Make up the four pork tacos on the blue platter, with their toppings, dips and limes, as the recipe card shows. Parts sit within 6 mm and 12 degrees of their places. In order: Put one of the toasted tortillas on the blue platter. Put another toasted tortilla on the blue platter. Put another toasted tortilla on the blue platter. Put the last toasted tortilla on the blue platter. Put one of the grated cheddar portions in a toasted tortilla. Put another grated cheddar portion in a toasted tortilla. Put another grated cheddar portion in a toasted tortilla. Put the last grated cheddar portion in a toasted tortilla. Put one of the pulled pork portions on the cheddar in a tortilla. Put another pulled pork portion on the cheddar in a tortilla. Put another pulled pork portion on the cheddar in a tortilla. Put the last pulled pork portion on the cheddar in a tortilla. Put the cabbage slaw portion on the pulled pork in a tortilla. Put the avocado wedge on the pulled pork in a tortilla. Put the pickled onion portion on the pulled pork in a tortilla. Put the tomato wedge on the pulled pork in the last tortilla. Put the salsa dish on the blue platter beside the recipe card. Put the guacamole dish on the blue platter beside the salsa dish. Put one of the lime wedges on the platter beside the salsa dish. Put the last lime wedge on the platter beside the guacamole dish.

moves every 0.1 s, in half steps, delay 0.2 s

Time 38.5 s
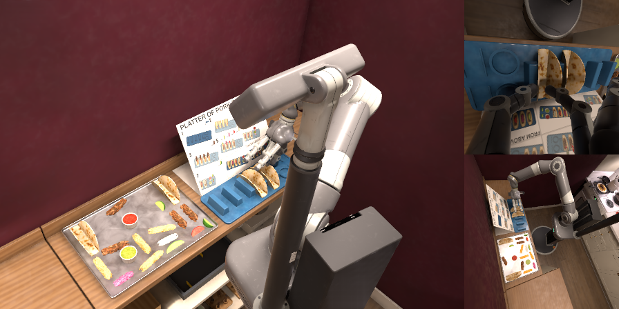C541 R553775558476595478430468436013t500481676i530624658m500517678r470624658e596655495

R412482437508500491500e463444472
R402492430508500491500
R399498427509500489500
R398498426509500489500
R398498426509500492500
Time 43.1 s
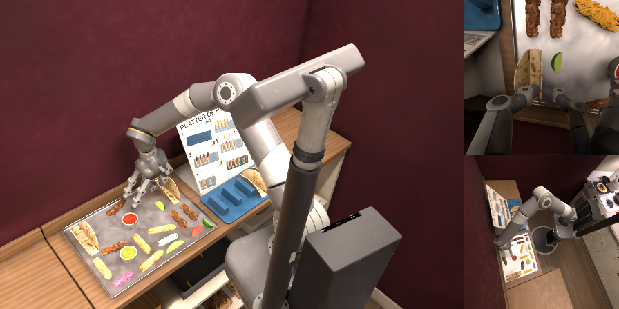C541 R445781525512599510427516434002t500485676i530625657m500510678r470625657e511653490

Rt500504498i500495504m500493496r500495504
Rt500506497i500493506m500488494r500493506
Rt500506497i500492506r500492506
Rt500507497i500492506r500492506
Ri500492506r500492506
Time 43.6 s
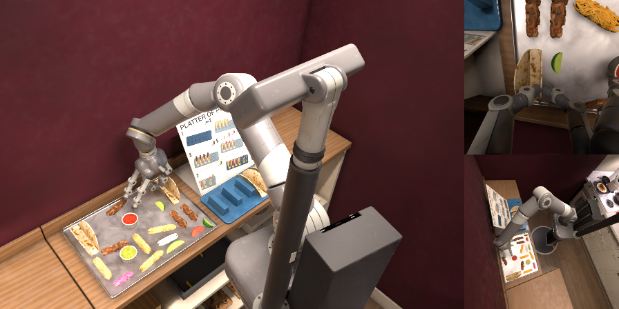C541 R445781525512599510427516434000t500487676i530621660m500508678r470621660e511653490

Ri500492505r500492505
Ri500492505r500492505
Ri500492505r500492505
R500498500i500492505m500490496r500492505
R502488501t500505498i500492505m500491496r500492505
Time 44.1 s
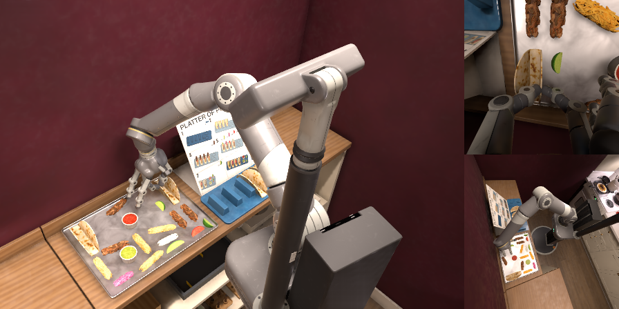C541 R445781525512599510427516434000t500487675i530609668m500508678r470609668e511653490

R502476501i500491504m500492497r500491504
R505454497t500504498m500493497
R515438489i500498501r500498501
R544440472501500498500t500504499i500502499m500494498r500502499
R576452452i500504498r500504498
